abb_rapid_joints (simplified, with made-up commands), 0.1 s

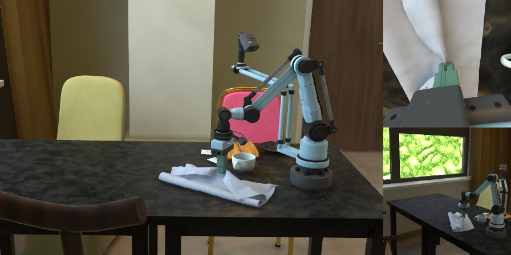R joints 28 17 135 0 90 36, 306 -164 57, 0 0 -100, -90 -44 0, 3. Camera 1416 1206 717, -56 -79 -27, -82 57 2
MoveAbsJ [28.2,16.8,135.4,0.2,90.1,35.7], v10, fine, tool0;
g_MoveTo 2.6;

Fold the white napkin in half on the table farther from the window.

MoveAbsJ [28.3,16.0,134.4,0.2,90.1,35.7], v40, fine, tool0;
g_MoveTo 39.1;
